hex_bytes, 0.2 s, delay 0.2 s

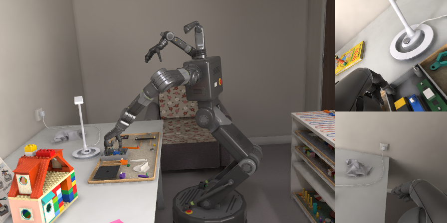R -122 218 2477, -12 91 -40, -96 0 29, 96, tips 15 -12 123, 21 106 124, 4 106 125, -13 107 122, -28 104 102. L -349 629 1726, -1 100 2, 100 1 -4, 36, tips 15 -12 124, 15 -82 125, 6 -44 74, -10 -40 66, -21 -39 60. Base. Camera 696, -2 24 97, 100 7 0

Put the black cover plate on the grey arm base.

8008008008008008000008008008008008008008008008008008008008008008008008008008008008009DA8008008007F97ED807800800800800800800800800800800800800
